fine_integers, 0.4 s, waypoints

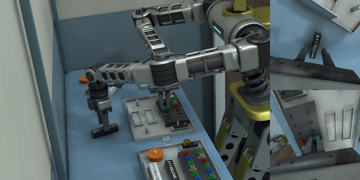R 305 -69 36, 0 0 -100, 100 0 0, 12. L 550 3 43, 0 0 -100, -23 97 0, 46. Base. Camera 579 1427 897, -10 -88 -46, -98 16 -10
30495,-6919,3611,22202,22213,40,1173,55012,295,4328,3712,-31188,43,4598,0,0,0

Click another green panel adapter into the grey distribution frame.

30500,-6916,3712,22213,22211,41,2672,54993,307,4361,3714,-31191,46,4598,-14,-8,-1
